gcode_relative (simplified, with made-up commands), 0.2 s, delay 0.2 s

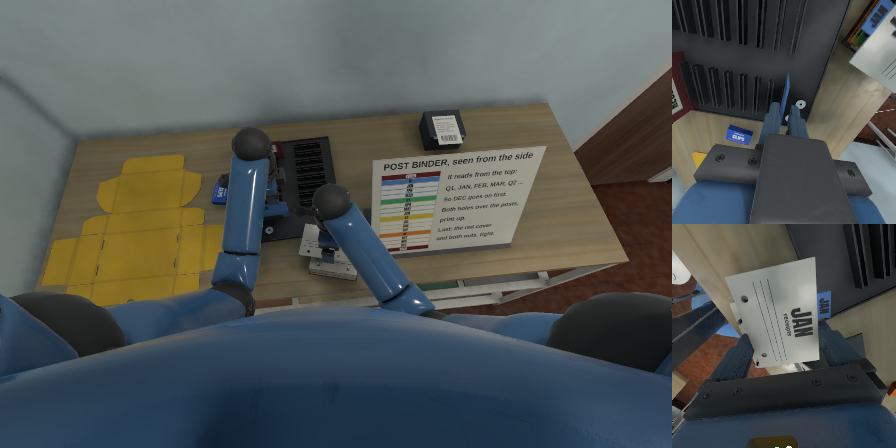R 375 11 97, 0 0 -100, 99 -16 0, 89. L 493 170 132, 3 0 -100, -99 -15 -3, 15. Base. Head 0 66. Camera 91 1 855, 41 0 -91, 0 -100 0

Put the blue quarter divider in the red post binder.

T1 G91 G1 X-7.8 Y-8.3 Z-1.2 A0.0 B0.0 C0.0 S79.0
T2 G91 G1 X0.5 Y0.4 Z-18.4
